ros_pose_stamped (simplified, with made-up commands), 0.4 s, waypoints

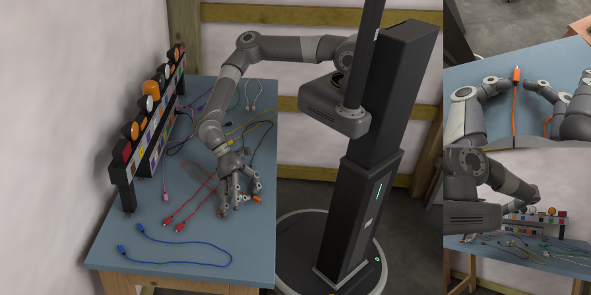R 56 447 862, -77 -11 -63, -27 95 17, 20, tips 0 -23 158, 30 125 157, 0 21 160, -30 126 156. Base. Camera -620 1118 1778, 63 -50 -60, -62 -78 0
pose: {position: {x: 0.0563, y: 0.4471, z: 0.8620}, orientation: {x: 0.161, y: -0.889, z: -0.017, w: 0.428}}
gripper: {position: 0.0198}
thumb: {thumb_x: 0.0000, thumb_y: -0.0225, thumb_z: 0.1575}
index: {index_x: 0.0303, index_y: 0.1248, index_z: 0.1568}
middle: {middle_x: 0.0000, middle_y: 0.0206, middle_z: 0.1599}
ring: {ring_x: -0.0303, ring_y: 0.1257, ring_z: 0.1561}
base: {forward: 0.0000, left: 0.0000, turn_left: 0.000}

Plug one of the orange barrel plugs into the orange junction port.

pose: {position: {x: 0.0567, y: 0.4474, z: 0.8612}, orientation: {x: 0.157, y: -0.890, z: -0.012, w: 0.429}}
gripper: {position: 0.0062}
thumb: {thumb_x: 0.0000, thumb_y: -0.0162, thumb_z: 0.1575}
index: {index_x: 0.0303, index_y: 0.1250, index_z: 0.1571}
middle: {middle_x: 0.0000, middle_y: 0.0119, middle_z: 0.1600}
ring: {ring_x: -0.0303, ring_y: 0.1247, ring_z: 0.1570}
